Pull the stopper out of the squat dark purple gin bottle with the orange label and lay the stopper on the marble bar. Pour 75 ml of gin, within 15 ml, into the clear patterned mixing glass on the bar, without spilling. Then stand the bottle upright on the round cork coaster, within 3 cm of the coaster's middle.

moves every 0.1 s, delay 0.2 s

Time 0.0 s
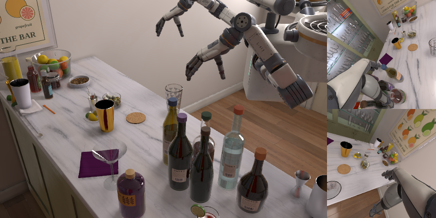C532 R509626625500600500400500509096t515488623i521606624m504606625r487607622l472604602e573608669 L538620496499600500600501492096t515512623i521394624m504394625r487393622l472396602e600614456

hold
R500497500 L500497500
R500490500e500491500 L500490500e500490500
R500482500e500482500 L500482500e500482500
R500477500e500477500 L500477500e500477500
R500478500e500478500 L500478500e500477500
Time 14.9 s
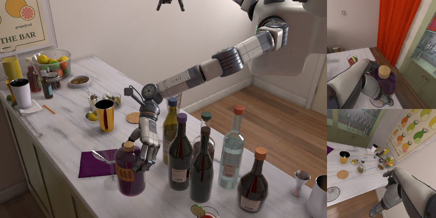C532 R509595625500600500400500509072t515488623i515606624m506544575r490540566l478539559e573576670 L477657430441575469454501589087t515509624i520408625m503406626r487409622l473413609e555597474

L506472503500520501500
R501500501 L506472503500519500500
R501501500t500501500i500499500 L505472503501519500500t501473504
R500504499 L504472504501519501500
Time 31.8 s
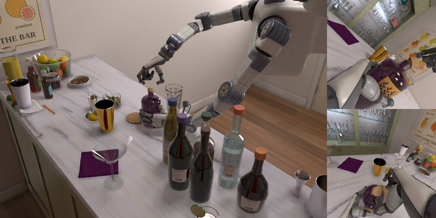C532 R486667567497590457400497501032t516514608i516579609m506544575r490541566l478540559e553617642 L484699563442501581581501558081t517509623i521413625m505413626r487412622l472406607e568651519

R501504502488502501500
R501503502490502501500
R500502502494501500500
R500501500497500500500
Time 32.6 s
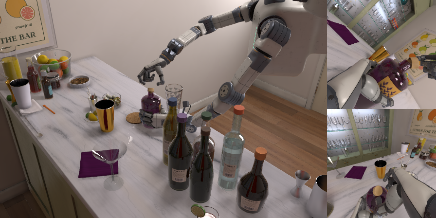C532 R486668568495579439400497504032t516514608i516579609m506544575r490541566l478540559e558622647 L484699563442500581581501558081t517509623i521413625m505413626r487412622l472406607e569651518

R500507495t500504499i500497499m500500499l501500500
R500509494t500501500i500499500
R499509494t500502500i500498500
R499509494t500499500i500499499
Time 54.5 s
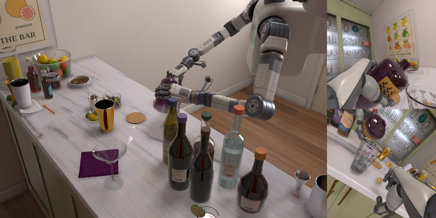C532 R513699622474594478428466440029t516516607i516577607m507543574r490540566l479540559e596629670 L502677560437554556574564520082t517510623i521413626m505413626r487412623l473408608e588647486

R504469507 L483497496515500495500e489498503
R504467507 L479498503516500494500e487502510
R504468507 L477499509516500494500e485506516
R504467507 L475498512516500494500e483506519
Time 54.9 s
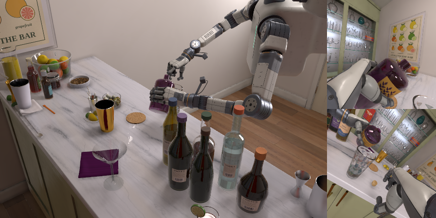C532 R515686625474594479428466440029t516516607i516577607m507543574r490540566l479540559e597619676 L495676559441544567578553534082t516510623i521413626m505413626r487412623l473408608e584647487

R504467508 L475499513517500494500e482505522
R504467508 L475499513517499494500t493478502m501509499l501505502e480503523
R504468507 L475500514516500494500
R504470506 L474499513516500494500
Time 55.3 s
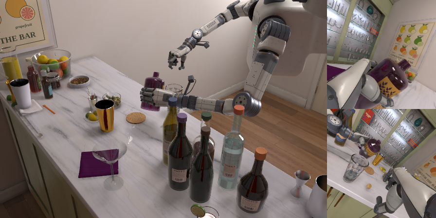C532 R516672629474594479428466440029t516516607i516577607m507543574r490540566l479540559e600608680 L484676565444530577582536545082t515510623i520412626m505413626r487412623l473407608e576649496

R503475505 L474500513516499494500t495478502i500517499r501503500l501504501
R502482503 L474501514517499494500
R502489502 L475501514516500494500t497478502l501507502
R501495501 L478500512514500495500r500504500l500509503
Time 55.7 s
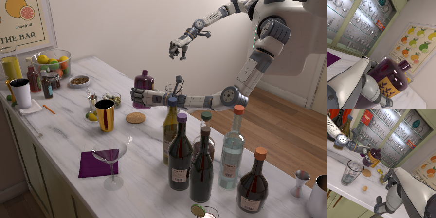C532 R517662631474594479428466440029t516516607i516577607m507543574r490540566l479540559e604602682 L472676571446514583584517552082t512509623i520412626m505412626r488410623l473407607e566647508

L482499510512499496500
L487499507509499497500t499479502i501518499m500510498
L491498504505499498500t499479502l501507502
L496498502502500499500
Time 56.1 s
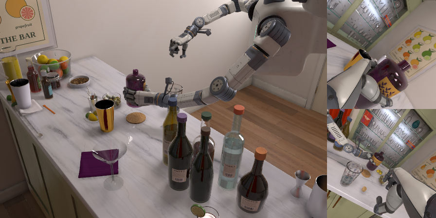C532 R517661631474594479428466440029t516516607i516577607m507543574r490540566l479540559e604602682 L464676575446502584584503554082t514509623i520412625m504412626r487411623l472408608e558644519

hold
L500498500500500499500
hold
Lt499479502l500507502
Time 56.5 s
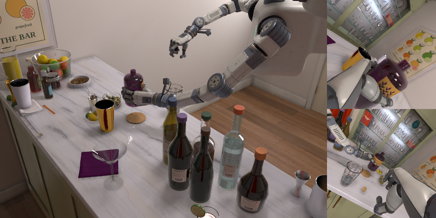C532 R517661631474594479428466440029t516516607i516577607m507543574r490540566l479540559e604602682 L463676576446500584584501554081t514508623i520412625m504412626r487411623l472408608e557643520

hold
hold
hold
R502499500
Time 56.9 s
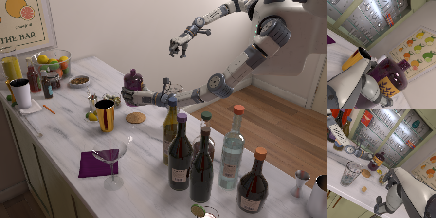C532 R517661631474594479428466440029t516516607i516577607m507543574r490540566l479540559e604602682 L463676576446501584584501554081t515508623i520412625m504412626r487411623l472408608e557643520

hold
Lt500479502r500504500
hold
hold
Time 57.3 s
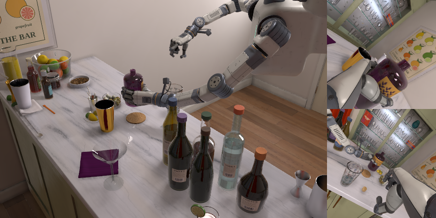C532 R518660631474594478428466440029t516516607i516577607m507543574r490540566l479540559e604602682 L463676576446501584584501554081t515508623i520412625m504412626r487411623l472409608e557643520

R501501501 L500500500
R501507500e500507500 L500506500e499507499
R501515500e500515500 L500514501e499516499
R501523500e499521500 L500522501e499521502
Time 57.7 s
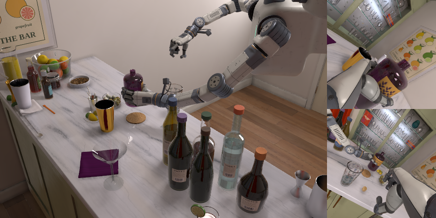C532 R518662631474594479428466440029t516516607i516577607m507543574r490540566l479540559e604603682 L463677576446500584584501554081t516508623i520412625m504412626r487411623l472409608e557644521

R500524500e499522500 L500523500e499520505
R500522500e499522500 L500520500e499519503
R501519500e500519500 L500517500e499519499
R501518500e501518500 L500516500e499519498
